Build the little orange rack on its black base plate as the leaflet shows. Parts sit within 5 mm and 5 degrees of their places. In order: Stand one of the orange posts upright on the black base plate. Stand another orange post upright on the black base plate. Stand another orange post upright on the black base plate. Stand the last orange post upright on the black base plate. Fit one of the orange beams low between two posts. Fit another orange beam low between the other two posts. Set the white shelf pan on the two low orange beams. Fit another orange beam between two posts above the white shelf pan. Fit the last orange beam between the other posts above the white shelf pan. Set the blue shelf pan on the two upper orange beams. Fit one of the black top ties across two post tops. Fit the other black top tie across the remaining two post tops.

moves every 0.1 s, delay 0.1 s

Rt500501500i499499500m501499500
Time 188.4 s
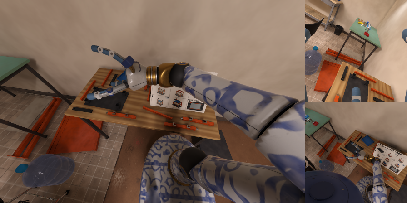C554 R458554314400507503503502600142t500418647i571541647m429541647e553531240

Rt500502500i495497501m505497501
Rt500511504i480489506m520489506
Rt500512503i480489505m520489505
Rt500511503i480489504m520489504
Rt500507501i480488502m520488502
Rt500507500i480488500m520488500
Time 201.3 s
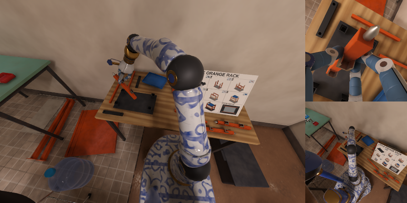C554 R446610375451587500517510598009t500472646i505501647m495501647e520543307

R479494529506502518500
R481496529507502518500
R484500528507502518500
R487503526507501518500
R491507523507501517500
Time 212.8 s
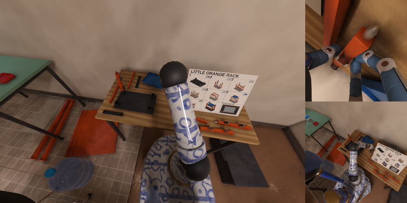C554 R541665410531576557405526517016t500466647i506503648m493503648e516556320

Rt500522491i472484476m529485477
Rt500530485i463479463m537480464
Ri464480463
Rt500528486i463479463m536481464
hold
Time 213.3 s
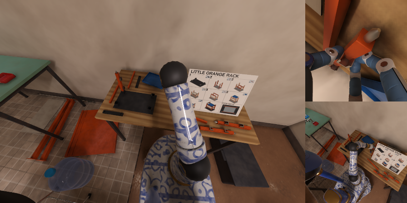C554 R541665410531576557405526517010t500471645i504502647m495501647e516556320

hold
R496491493
R492482486
R490476482500499498500
R492475480499498495500
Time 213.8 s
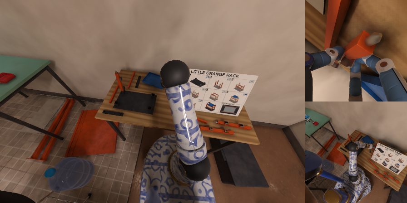C554 R539661407531576557405526517009t500472645i504502647m495501647e517553317

R497477473497494487500
R502479466494489479500
R506476464490488475500
R508472464487488475500
R507468467483489476500
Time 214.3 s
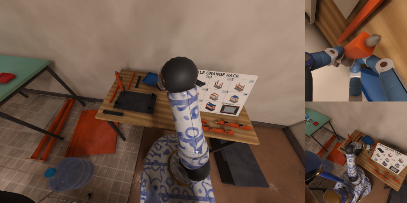C554 R539648392543571556414552501009t500472645i504502647m495501647e517543303

R505466472481489477500
R504467479478490479500
R503467483477491481500
R501468488475491483500
R500469492474492485500
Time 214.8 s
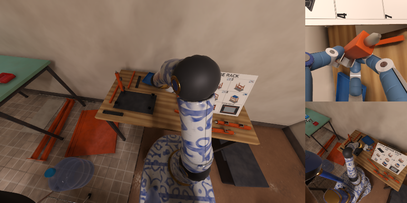C554 R542631377561568542444574463009t500472645i504502647m495501647e522535292

R498473495474492487500
R497475497473492489500
R496478499473492490500
R496482501473493492500
R496485501472493493500
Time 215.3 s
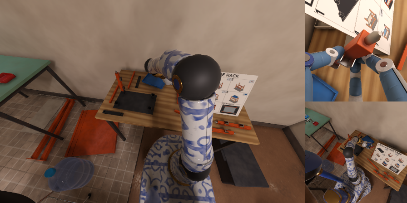C554 R541617374571567520469556423009t500472645i504502647m495501647e522536294

R495488502472493494500
R495493502473493496500
R496497501475494497500
R498500501480496498500
R499501501486497498500
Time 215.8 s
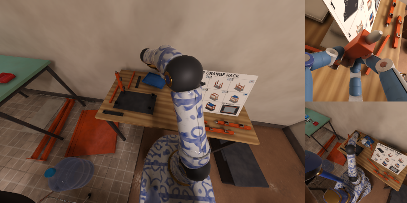C554 R538612374577564495483513402009t500472645i504502647m495501647e519543306

R500501500493498499500
hold
hold
hold
R500499500
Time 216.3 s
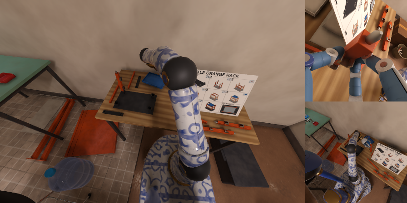C554 R538612374578562489486500401009t500472645i504502647m495501647e518546309

B501506500
B502518500
B503530500
B504539500
B504545500
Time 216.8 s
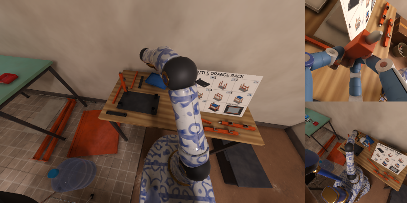C554 R538612374578562489486500401009t500472645i504502647m495501647e518546309

B504548500
B504547500
B504542501
B504533500
B503522500
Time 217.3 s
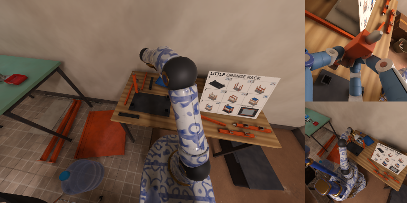C554 R538612374578562490486500401009t500472645i504502647m495501647e520546309

hold
hold
hold
hold
hold
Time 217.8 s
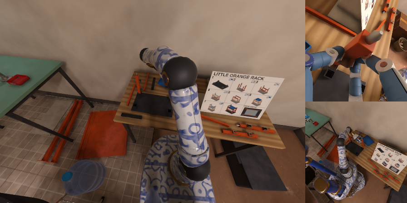C554 R538612374578562489486500401009t500472645i504502647m495501647e518546309

hold
R492502501498498500500
R484504502497497500500
R483505502497497501500
R488504501497498501500
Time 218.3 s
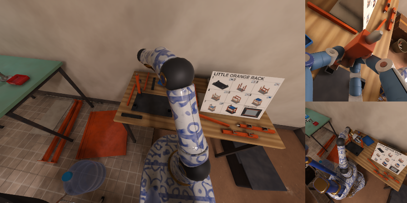C554 R534613374578562490489497401009t500472645i504502647m495501647e517547310

R493506500
R496508501500499500500
R499509500500499500500
R500509500
R500512500
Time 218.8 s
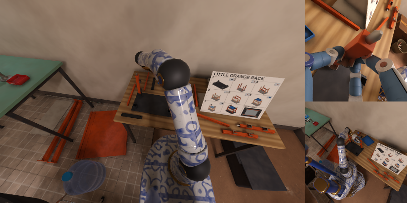C554 R531617375578562490492495400009t500472645i504502647m495501647e515549312

R500516500
R500518500
R500517500
R500511500
hold
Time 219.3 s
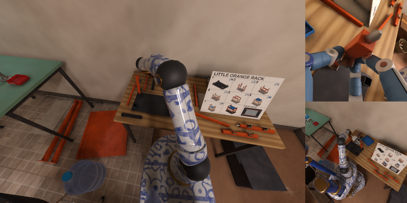C554 R531626375578562490491495401009t500472645i504502647m495501647e514552314

hold
Rt500488500i494497495m504499497
Rt500479500i502502499m498503500
Rt500479500
Rt500482500i501503500
Rt500498501
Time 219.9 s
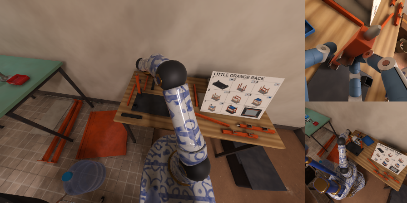C554 R531626375578562490491495400024t500455645i507503647m493502647e514552314

Rt500504501
Rt500507501
Rt500504501
hold
hold
